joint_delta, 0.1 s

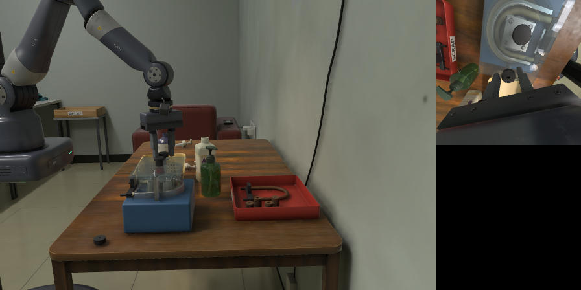R joints 10 43 88 0 49 49, 514 -82 170, 0 0 -100, -86 -51 0, 38. Torso joints 537. Base. Camera 650 -1049 414, 2 97 -23, 100 -3 -2

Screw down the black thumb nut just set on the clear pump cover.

R499500500499501212500
